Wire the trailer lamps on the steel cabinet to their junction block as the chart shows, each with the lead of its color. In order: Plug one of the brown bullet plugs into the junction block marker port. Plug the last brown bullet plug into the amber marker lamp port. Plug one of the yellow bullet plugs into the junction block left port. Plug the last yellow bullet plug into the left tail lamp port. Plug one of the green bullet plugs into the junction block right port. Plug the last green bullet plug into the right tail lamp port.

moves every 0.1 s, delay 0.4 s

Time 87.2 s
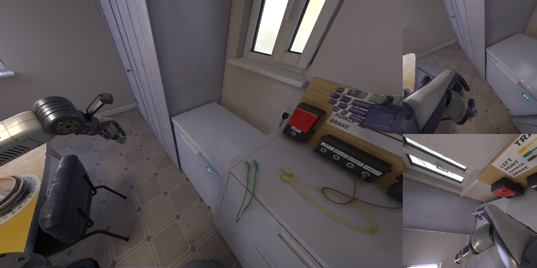C543 R586536331418488555548535580096t515488623i521606624m504606625r487607622l472604602e624600234 L420592342539592508550486414010t517471607i517435608m507456574r490460566l479461560e358559256 E505543

E358507
E366506
E388505
E419504
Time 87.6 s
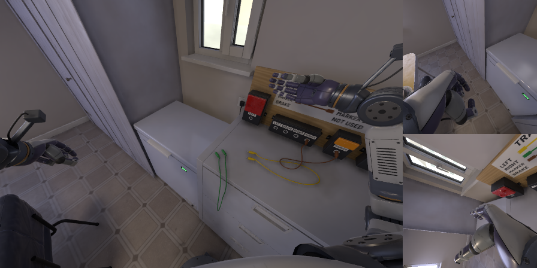C544 R546536355404488524518535592096t515488623i521606624m504606625r487607622l472604602e615600277 L386592310534592520576486436010t517471607i517435608m507456574r490460566l479461560e357558207 E485544

hold
hold
hold
hold
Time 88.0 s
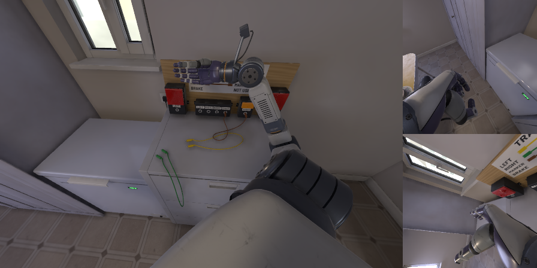C545 R473535362406488469467535588096t515488623i521606624m504606625r487607622l472604602e572599332 L360591239518592535598486486010t517471607i517435608m507456574r490460566l479461560e390558137 E453545

hold
hold
hold
hold
Ri498500500m500487500r500495501
